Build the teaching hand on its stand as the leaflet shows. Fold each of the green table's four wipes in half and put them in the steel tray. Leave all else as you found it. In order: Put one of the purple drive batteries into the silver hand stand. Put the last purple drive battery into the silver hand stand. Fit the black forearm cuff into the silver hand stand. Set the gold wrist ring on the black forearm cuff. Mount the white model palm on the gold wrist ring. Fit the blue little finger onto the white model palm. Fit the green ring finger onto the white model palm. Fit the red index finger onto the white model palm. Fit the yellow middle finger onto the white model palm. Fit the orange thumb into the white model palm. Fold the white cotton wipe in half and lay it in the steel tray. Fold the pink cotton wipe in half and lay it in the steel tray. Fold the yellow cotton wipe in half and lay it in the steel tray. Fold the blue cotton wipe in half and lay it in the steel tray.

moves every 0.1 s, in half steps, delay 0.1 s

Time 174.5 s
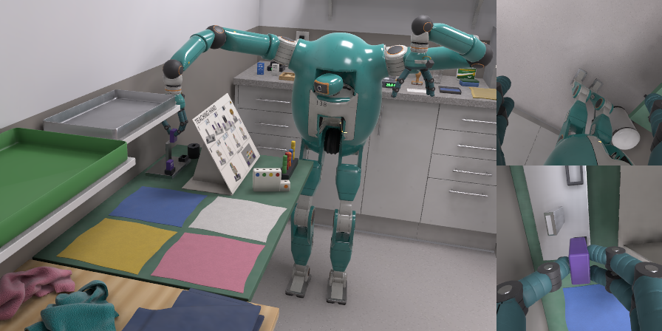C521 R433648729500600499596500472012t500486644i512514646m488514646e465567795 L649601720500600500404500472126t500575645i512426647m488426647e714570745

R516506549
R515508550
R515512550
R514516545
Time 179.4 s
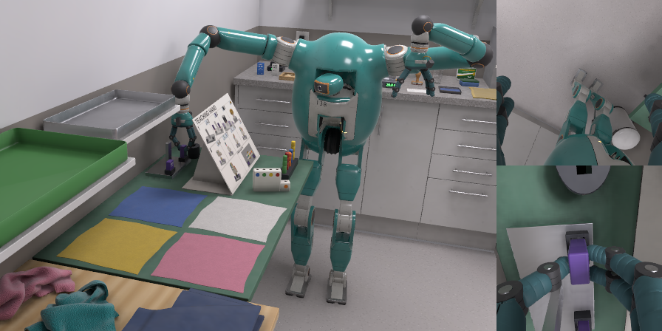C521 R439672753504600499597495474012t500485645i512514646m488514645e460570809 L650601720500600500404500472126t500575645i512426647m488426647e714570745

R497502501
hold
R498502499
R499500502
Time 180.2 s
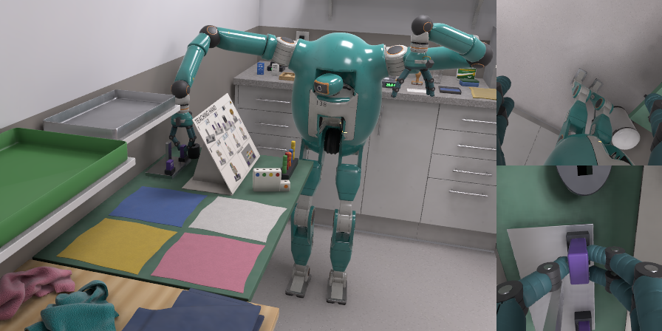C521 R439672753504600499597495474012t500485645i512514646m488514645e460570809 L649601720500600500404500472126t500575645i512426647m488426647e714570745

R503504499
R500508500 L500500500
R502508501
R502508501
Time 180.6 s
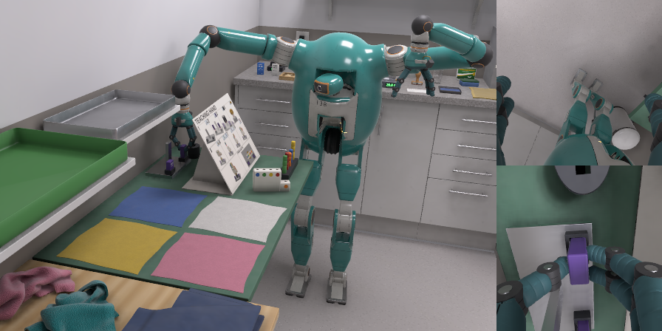C521 R439672753504600499596496474012t500485645i512513646m488514645e460570809 L650601720500600499404500472126t500575645i512426647m488426647e714570745

R502506501
R503504499
hold
R503502499
R499500497
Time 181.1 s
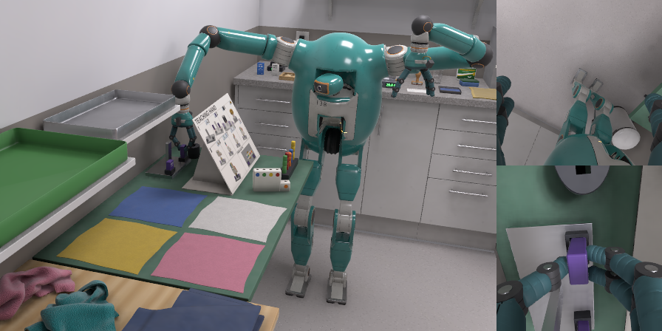C521 R439672753504600499596496474012t500485645i512513645m488514645e460570809 L650601720500600500404500472126t500575645i512426647m488426647e714570745

Rt500527486i500478489m500480491
R497500498
R496498502
R497502501
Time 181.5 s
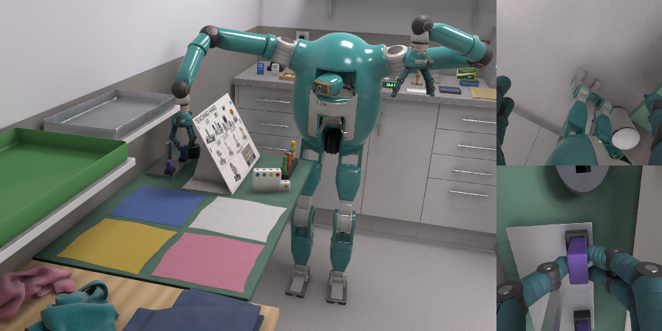C521 R439672752505600499597495474012t500485645i512513646m488514645e460570809 L650601720500600500404500472126t500575645i512426647m488426647e714570745

R500504500
R500506500
R500506500
R501508498
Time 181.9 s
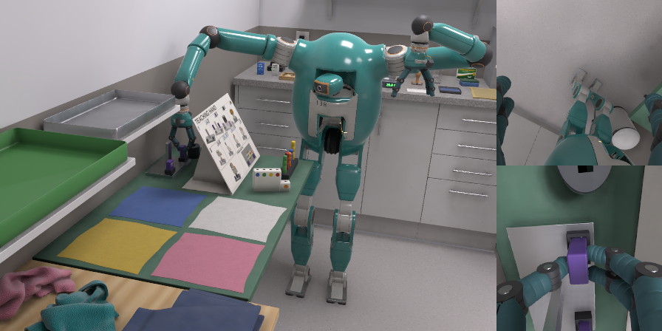C521 R438673753504600499596495474012t500485645i512513646m488514645e460571809 L650601720500600499404500472126t500575645i512426647m488426647e714570745

R501508498
R500508500
R500508500503500499500
R500510500
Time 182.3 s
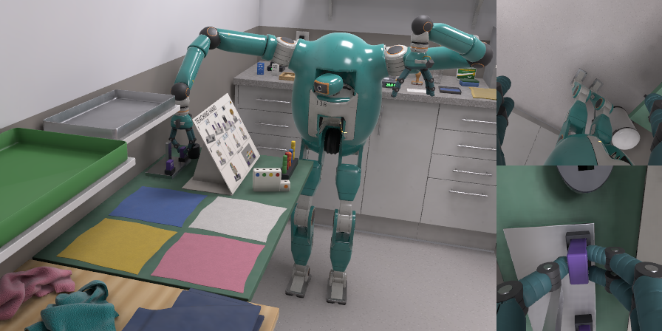C521 R438675752505600499596495474012t500485645i512513646m488514645e460572807 L649601720500600500404500472126t500575645i512426647m488426647e714570745

R501512498501500498500
R501514498501500498500
R500516500
R500516500504500498500
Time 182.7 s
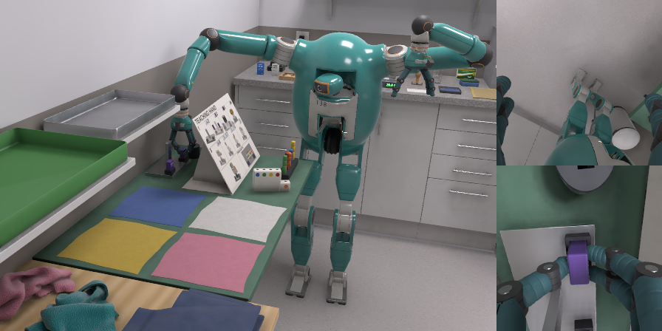C521 R439676752505600500596495474012t500485645i512514646m488514645e460573806 L650601720500600499404500472126t500575645i512426647m488426647e714570745

R501516503
hold
R501514503502500501500t500527485i500478490
R501512503
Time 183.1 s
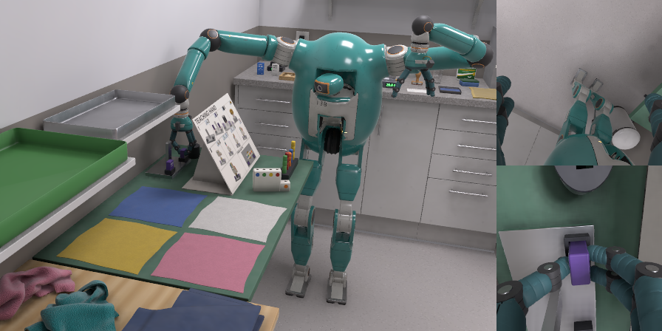C521 R439676752506600501596495474011t500486644i512514646m488514645e460573805 L650601720500600500404500472126t500575645i512426647m488426647e714570745

R499512504
R498502499500500500500 L498500499
hold
hold
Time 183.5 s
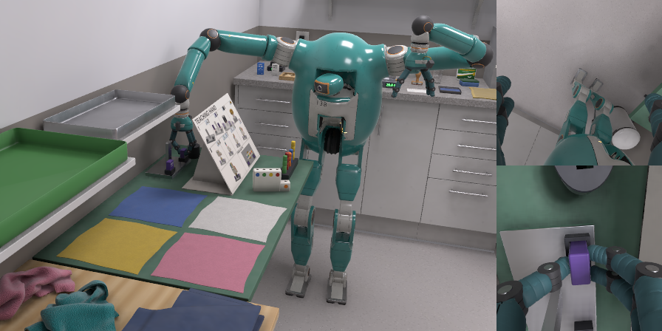C521 R439676752505600502596496474012t500486644i512514646m488515645e460573806 L650601720500600500404500472126t500575645i512426647m488426647e714570745

hold
L498500499
Rt500522489i500482492m500483493
Rt500509497i500493498m500493498
R498502499t500499500i500501500m500501500
Rt500498500i500502500m500502500
Rt500497500i500502500m500502500
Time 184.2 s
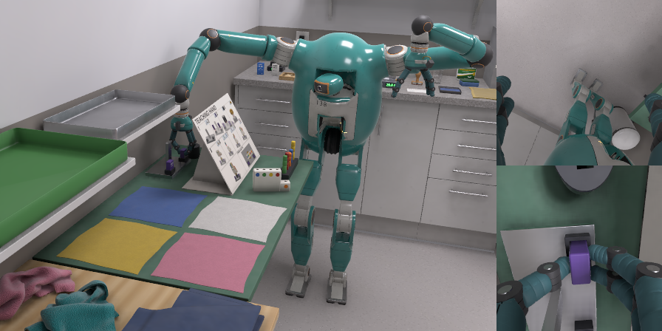C521 R439676752505600501596496474015t500484645i512516646m488517646e460573806 L650601720500600499404500472126t500575645i512426647m488426647e714570745

Rt500496500i500503500m500503500
Rt500488500i500511500m500511500
Rt500480500i500519500m500519500
Rt500475500i500525500m500525500
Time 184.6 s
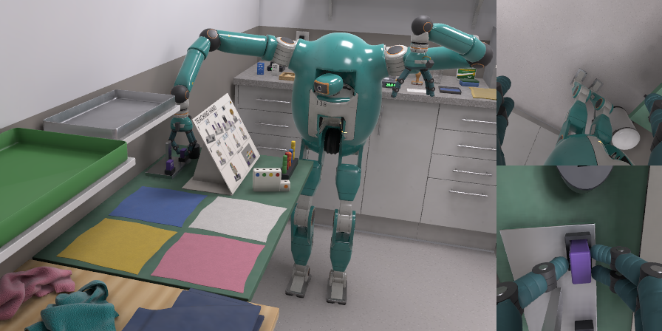C521 R438676752505600501596496474031t500476645i512523646m488524646e460573805 L649601720500600500404500472126t500575645i512426647m488426647e714570745

Rt500477500i500523500m500523500
Rm500515500
hold
R502498501
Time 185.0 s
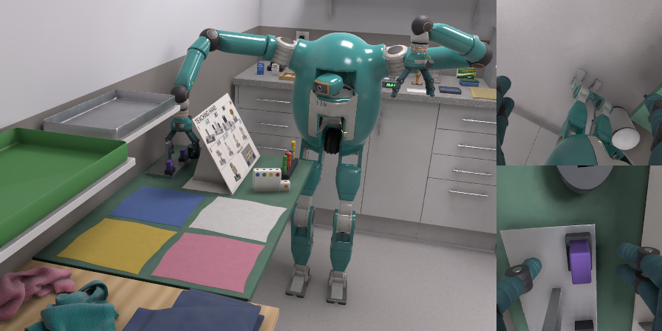C521 R438676752505600501596496474080t500451645i512548647m488548646e460573805 L649601720500600499404500472126t500575645i512426647m488426647e714570745

R502488501
R502474501499502502500i500501500
R502462501498502506500
R503458507498502506500
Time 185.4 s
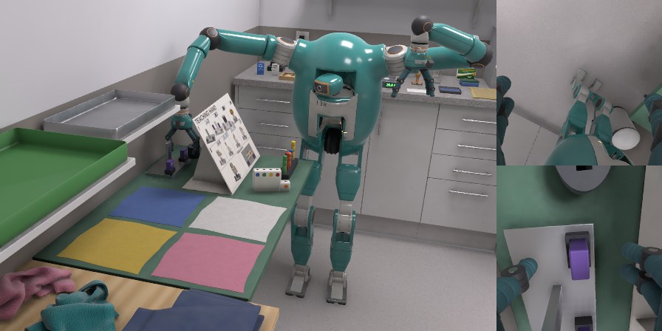C521 R439673752504600501596497473083t500449645i512549647m488549646e460570809 L649601720500600500404500472126t500575645i512426647m488426647e714570745

R508460517499500504500
R512468529501500503500
R517474547
R520482561
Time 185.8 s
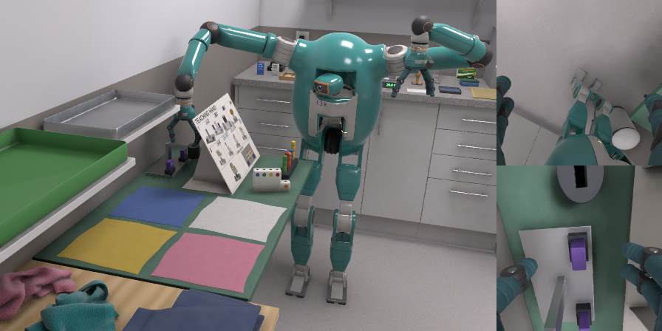C521 R441664757500600500596500473083t500449645i512550647m488549646e460565819 L649601719500600500404500472126t500575645i512426647m488426647e714570745

R520492564
R521502559500500500500
R519510551
R516514541
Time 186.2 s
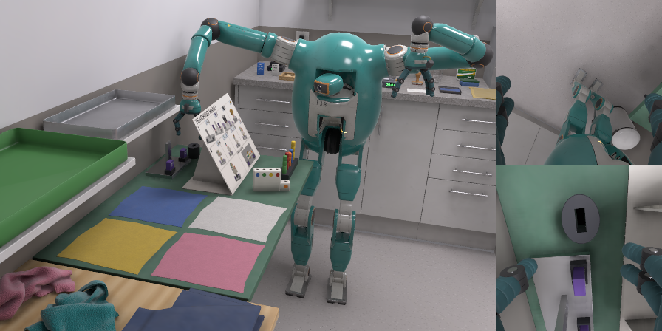C521 R445663770500600500596500473083t500449645i512550647m488549646e460564833 L649601720500600500404500472126t500575645i512426647m488426647e714570745

R511512531
R509510523
hold
hold
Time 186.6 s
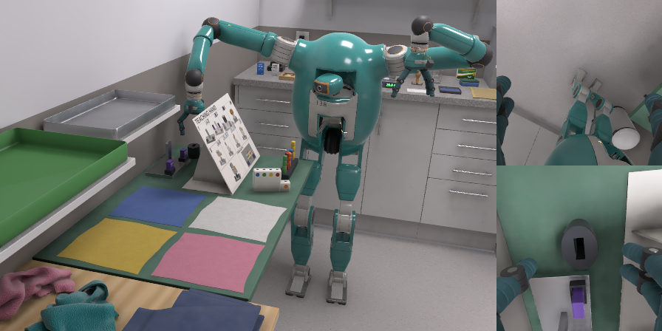C521 R448665776500600500596500473083t500449645i512550647m488549646e461565837 L649601720500600500404500472126t500575645i512426647m488426647e714570745

R500502500t500501500i500499500m500499500
R500504500t500505500i500495500m500495500
R498508499
R498514499i500495500m500495500
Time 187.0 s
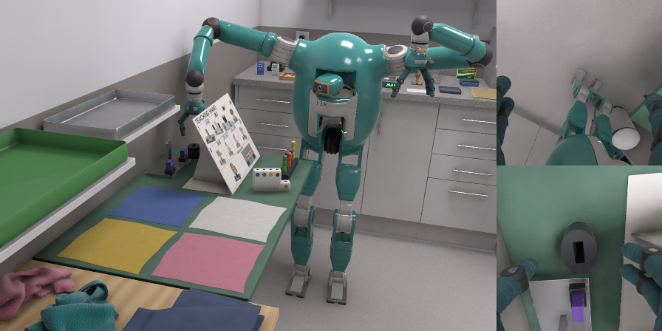C521 R448666776500600500596500473078t500452645i512547647m488547646e460565836 L649601720500600500404500472126t500575645i512426647m488426647e714570745

R499518497500498500500t500502500i500495500m500495500
R498522496i500495500m500495500
R498524496500498500500t500503500
R499524497500496500500t500501500i500499500m500499500
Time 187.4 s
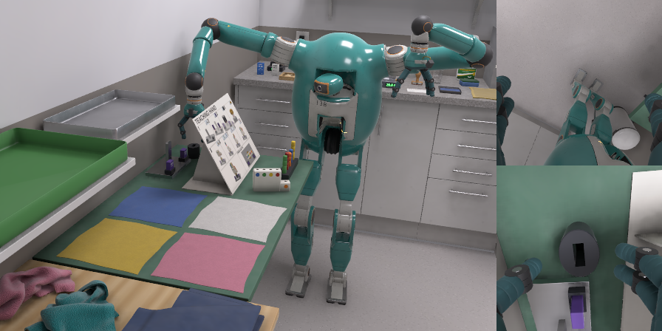C521 R447670776500600501596500473070t500455645i512542647m488541646e460565832 L649601720500600500404500472126t500575645i512426647m488426647e714570745

R498524496t500509500i500494500m500494500
R498526496499498502500t500503500i500499500m500499500
R498524496t500507500i500495500m500495500
R498522496500498500500t500499500i500502500m500502500
